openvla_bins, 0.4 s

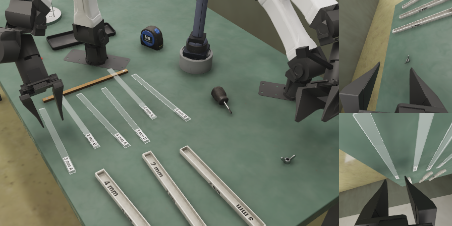R -282 16 930, 36 93 6, 88 -36 31, 44. L 312 8 859, -32 93 -18, -43 3 90, 75. Camera 674, 1 -75 -66

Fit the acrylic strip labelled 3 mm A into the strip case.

126 129 127 126 121 129 151 128 128 128 128 128 128 255
